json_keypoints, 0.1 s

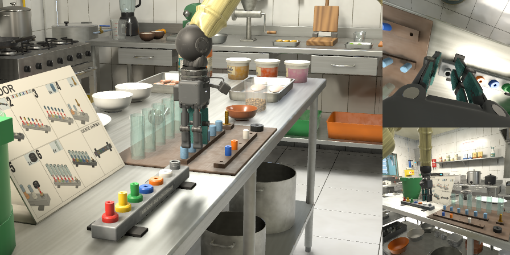R 694 -168 988, -1 0 -100, 39 92 0, 34. Base. Camera 803 1325 1388, -6 -97 -24, -100 7 -1
{"arm": {"points": [694.5, -168.3, 1108.4, 682.9, -192.9, 988.4, 704.5, -142.9, 988.4]}, "base": [0.0, 0.0, 0.000]}

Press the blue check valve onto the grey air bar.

{"arm": {"points": [665.9, -213.3, 1108.1, 653.5, -238.5, 988.3, 675.0, -188.5, 988.0]}, "base": [0.1, 0.0, 0.000]}
